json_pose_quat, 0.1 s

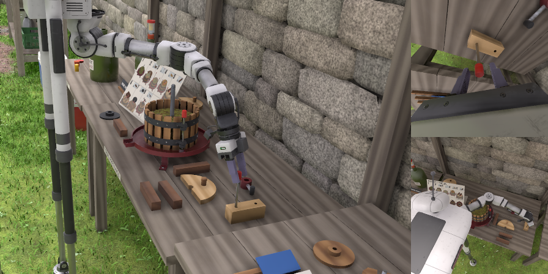R 558 -634 156, 21 -28 -94, 80 60 0, 45. Base. Camera -80 -1668 794, 41 82 -40, 91 -42 7
{"arm": {"position": [0.558, -0.634, 0.156], "rotation": [0.160, 0.441, 0.879, -0.081], "gripper": 0.045}, "base": [0.000, 0.000, 0.000]}

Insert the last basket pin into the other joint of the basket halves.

{"arm": {"rotation": [0.161, 0.440, 0.879, -0.082], "gripper": 0.005}}
